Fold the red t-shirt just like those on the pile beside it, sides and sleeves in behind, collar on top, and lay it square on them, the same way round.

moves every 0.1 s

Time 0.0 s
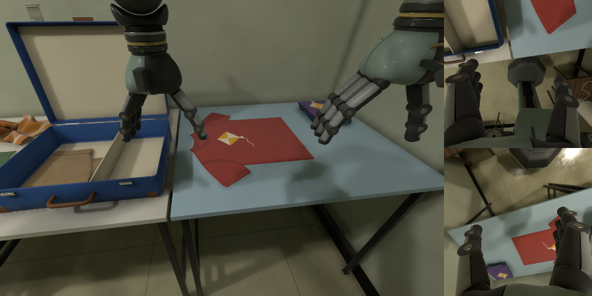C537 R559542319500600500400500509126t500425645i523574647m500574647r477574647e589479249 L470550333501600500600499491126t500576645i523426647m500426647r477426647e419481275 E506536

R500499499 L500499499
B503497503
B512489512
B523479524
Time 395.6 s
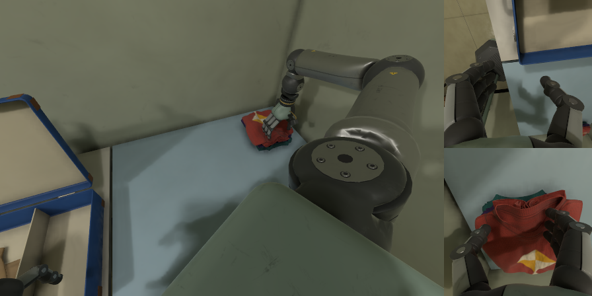C549 R561648407498600500406498467095t500442645i523554647m500555647r477555647e590553343 L412622251507600507482494598079t500550645i523453646m500453646r477453647e374523185 E451549

R499488499502500500500m500501500
R499488499503500501500
R499488499504500502500
R499489500505500502500
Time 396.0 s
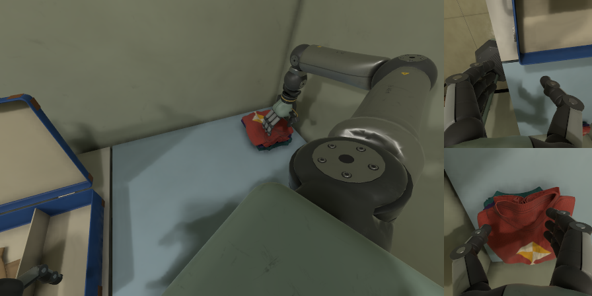C549 R561643407496600505406498467095t500443645i523555647m500556647r477556647e593552341 L412622251507600507482494598079t500550645i523453646m500453646r477453647e375523185 E451549

R498489501504500501500
R497489501504500501500
R497489501504500502500
R498490501504500502500
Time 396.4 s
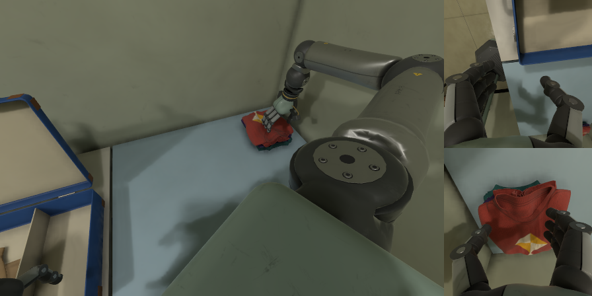C549 R560639409494599511406498467095t500443645i523555647m500556647r477556647e596550338 L412622251507600507482494598079t500550645i523453646m500453646r477453647e375523185 E451549

R498491501503500501500
R498492501503500501500
R497494500502500501500
hold
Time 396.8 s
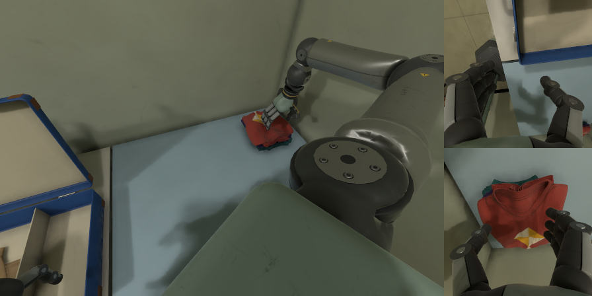C549 R558636410493599514406498467095t500443645i523555647m500556647r477556647e598550336 L411622251507600507482494598079t500550645i523453646m500453646r477453647e374523185 E451549

R500498499
hold
hold
R496499498501500499500t500499500i500502500m500501500r500502500
R492499497501500497500t500498500m500502500
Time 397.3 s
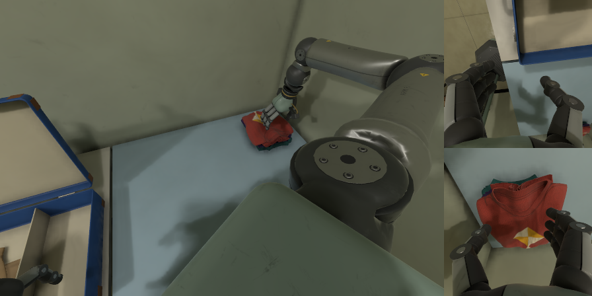C549 R557636409494599515406499467096t500442645i523556647m500556647r477556647e598550336 L411622251507600507482494598079t500550645i523453646m500453646r477453647e374523185 E451549

R490499497501500495500t500497500i500504500m500503500r500503500
R488499497501500495500t500498500i500502500m500502500r500501500
R488499497501500495500t500496500i500504500m500504500r500504500
R488499496500500494500t500499500i500501500m500501500r500501500
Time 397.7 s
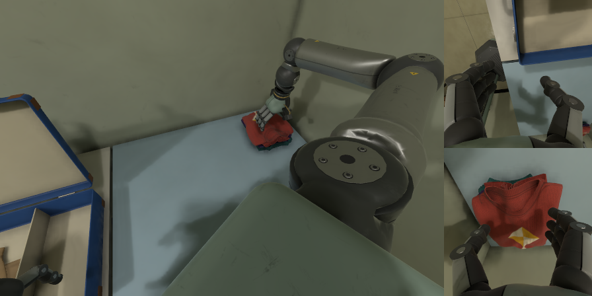C549 R553636409502599516406507467102t500439645i523559647m500559647r477559647e595551339 L412622251507600507482494598079t500550645i523453646m500453646r477453647e375523185 E451549

R488499496500500493500t500496500i500504500m500504500r500504500
R488498496501500494500t500494500i500505500m500505500r500505500
R493498497t500495500
hold
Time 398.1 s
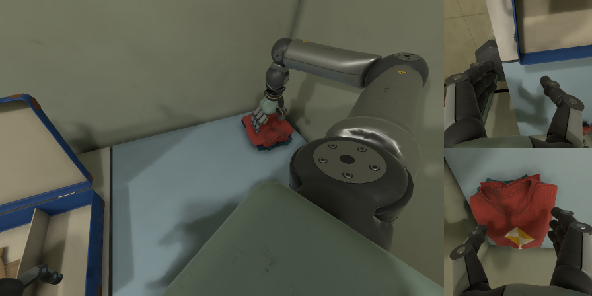C549 R549636407509598516407514467112t500434645i523564647m500564647r477564647e591552343 L412622251507600507482494598079t500550645i523453646m500453646r477453647e375523185 E451549

hold
hold
R500499499500500499500e497496502 Le500500501
Re497495502
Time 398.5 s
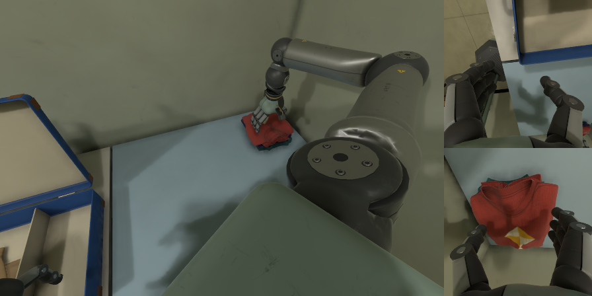C549 R549636408509598516407514467112t500434645i523564647m500564647r477564647e590551343 L412622251507600507482494598079t500550645i523453646m500453646r477453647e374523185 E451549

hold
hold
R500498499e499496501 Le500500500
Re498494500
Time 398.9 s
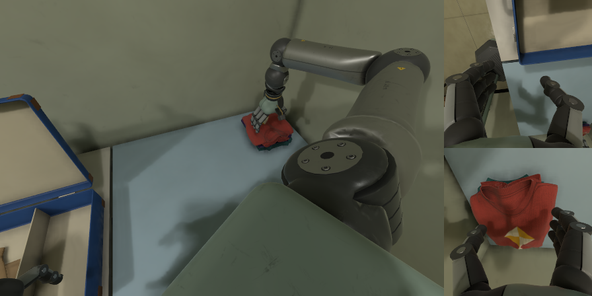C549 R549636407509598516407514467112t500434645i523564647m500564647r477564647e590550344 L412622251507600507482494598079t500550645i523453646m500453646r477453647e375523185 E451549

hold
R500498499e498496500
Re497494501
hold
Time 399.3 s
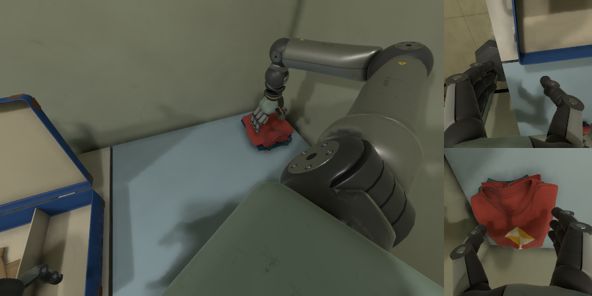C549 R549636407509598516407514467112t500434645i523564647m500564647r477564647e590547344 L412622251507600507482494598079t500550645i523453646m500453646r477453647e375523186 E451549

R500499499e499496500
Re498494501
hold
Re497491501
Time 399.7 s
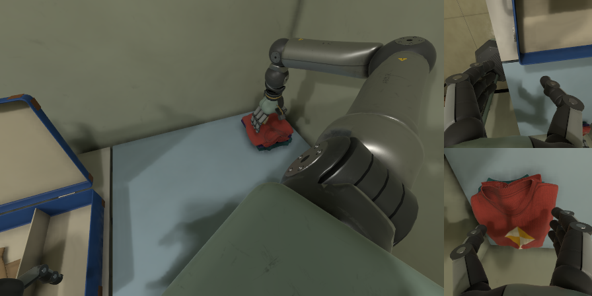C549 R549636408509598516407514467112t500434645i523564647m500564647r477564647e589545344 L412622251507600507482494598079t500550645i523453646m500453646r477453647e375523186 E451549

hold
Re495488502
Re494484502
Re494483501
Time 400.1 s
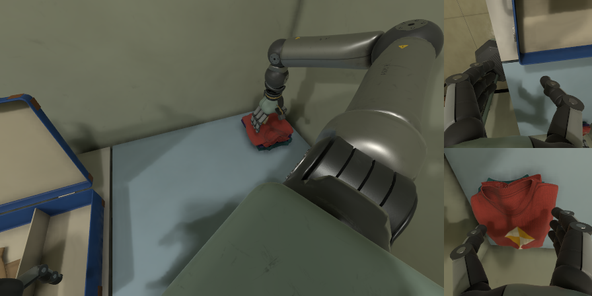C549 R549636408509598516407514467112t500434645i523564647m500564647r477564647e587538345 L412622251507600507482494598079t500550645i523453646m500453646r477453647e375523185 E451549

Re493483501
R501498499e491478501
R499498498t500499500i500502499m500502499r500502499e488480503
R494498497501500497500t500497500i500503499m500503499r500503499e487489506
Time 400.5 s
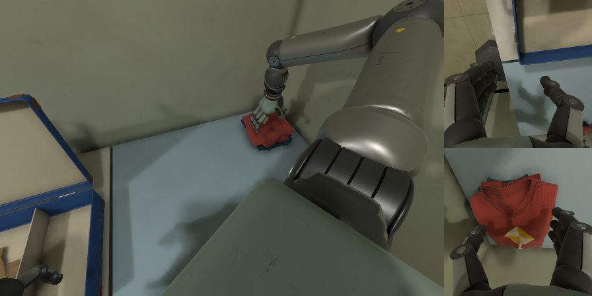C549 R548636408510598516407515467114t500433645i523565647m500565647r477565647e583530345 L412622251507600507482494598079t500550645i523453646m500453646r477453647e375523186 E451549

R490498496501500494500t500499500i500501500m500501500r500501500e485497509
R489499496501500494500t500496500i500504500m500504500r500504500
R489500496501500494500t500496500i500504500r500504500
R488503495499500495500m500503500
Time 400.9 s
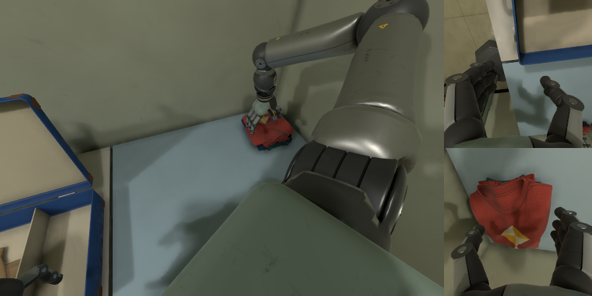C549 R543636406519597517408524468122t500429645i523570646m500569646r477570646e577529349 L412622251507600507482494598079t500550645i523453646m500453646r477453647e375523185 E451549

R489507495497500497500
R492511496496500499500
R494513497496500499500
R497513498497500499500
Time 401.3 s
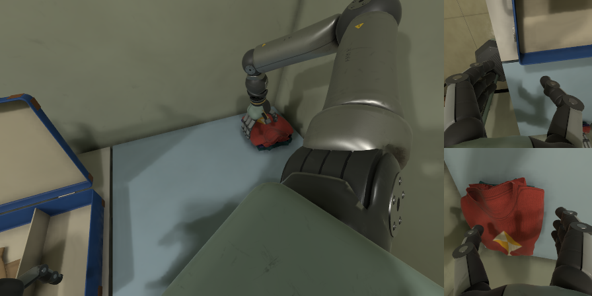C549 R540642405522597511409525466124t500428645i523570646m500570646r477570646e568529354 L412622251507600507482494598079t500550645i523453646m500453646r477453647e375523186 E451549

R499512499497499499500
R501510499
R502509499499500500500
R504504500
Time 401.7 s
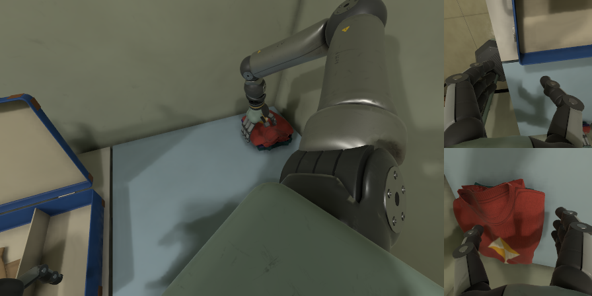C549 R541647405523597509410524465124t500428645i523570646m500570646r477570646e564531356 L412622251507600507482494598079t500550645i523453646m500453646r477453647e375523185 E451549

R505500501
R505498501
R506498501
R507499501
